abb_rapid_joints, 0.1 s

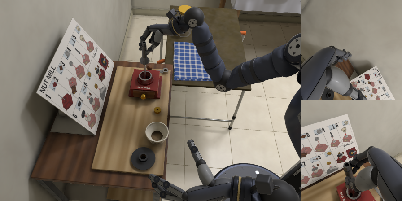R joints 31 20 24 115 16 -98 50, 572 -424 243, 54 38 -75, 58 -82 0, 12, tips 14 32 124, 24 60 126, 6 59 125, -10 42 56, -22 42 51. L joints 34 20 -15 137 23 -84 119, 535 100 362, 54 -84 -9, -79 -54 29, 96, tips 15 12 123, 21 -106 124, 4 -106 125, -13 -107 122, -28 -104 102. Torso joints 709. Base. Camera 598 330 900, -4 -60 -80, -100 7 -1
T_ROB_R: MoveAbsJ [31.4,20.3,23.9,114.6,16.1,-98.2,50.3], vmax, fine, tool0;
T_ROB_R: g_MoveTo 11.8;
T_ROB_R: Set_thumb [14.5,32.4,124.2];
T_ROB_R: Set_index [24.1,59.5,125.5];
T_ROB_R: Set_middle [5.5,58.8,124.6];
T_ROB_R: Set_ring [-10.4,42.1,56.1];
T_ROB_R: Set_little [-21.8,41.7,50.6];
T_ROB_L: MoveAbsJ [34.5,20.1,-14.9,136.6,23.2,-84.0,119.2], vmax, fine, tool0;
T_ROB_L: g_MoveTo 96.0;
T_ROB_L: Set_thumb [15.0,12.0,123.1];
T_ROB_L: Set_index [21.1,-105.7,124.2];
T_ROB_L: Set_middle [4.0,-106.2,125.3];
T_ROB_L: Set_ring [-12.6,-106.9,121.5];
T_ROB_L: Set_little [-28.2,-104.4,102.2];
Set_torso [709.4];
Set_base [0.0,0.0,0.0];

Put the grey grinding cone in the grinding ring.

T_ROB_R: MoveAbsJ [30.7,20.1,24.2,114.8,16.2,-97.7,50.2], vmax, fine, tool0;
T_ROB_R: g_MoveTo 0.0;
T_ROB_R: Set_thumb [16.5,46.3,120.2];
T_ROB_R: Set_index [22.7,52.2,123.2];
T_ROB_R: Set_middle [6.1,53.4,122.7];
T_ROB_R: Set_ring [-10.6,42.3,55.9];
T_ROB_R: Set_little [-21.4,41.7,50.5];
T_ROB_L: MoveAbsJ [34.4,20.1,-14.9,136.7,23.2,-84.0,119.2], vmax, fine, tool0;
